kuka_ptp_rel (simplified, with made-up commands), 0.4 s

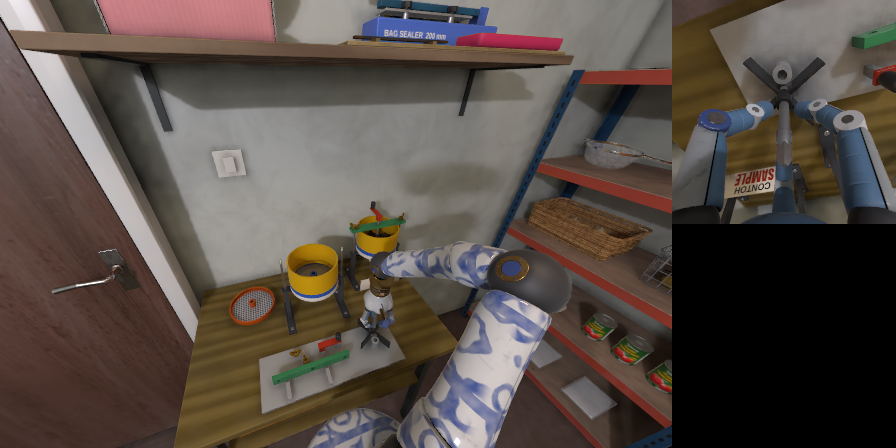R joints 73 44 65 118 -52 53 -22, 429 -151 941, 1 0 -100, 72 69 0, 26, tips 0 -21 146, 18 11 147, -18 11 147. Torso joints 576. Base. Camera 25 123 1622, 80 -27 -53, -32 -95 0

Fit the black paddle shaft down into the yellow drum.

PTP_REL {A1 -1.98, A2 1.47, A3 -2.90, A4 0.38, A5 -2.32, A6 -2.14, A7 1.60}
GRIP(25.9)
